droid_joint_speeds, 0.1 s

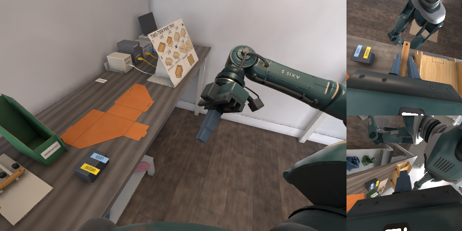R joints 53 69 -47 115 -39 90 151, 295 -187 226, -48 73 -50, -77 -7 64, 0. L joints 76 64 -68 101 130 -105 90, 351 244 210, -49 -47 -73, -70 72 0, 18. Torso joints 343. Base. Head -23 42. Camera 106 -34 498, 68 -30 -67, -40 -92 0

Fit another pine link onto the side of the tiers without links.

[-0.01, 0.01, 0.00, 0.00, 0.01, 0.00, -0.02, 1.00, -0.02, 0.06, 0.00, -0.01, -0.01, -0.03, -0.07, 1.00, 0.000, 0.000, 0.000, 0.00, 0.00, 0.00]
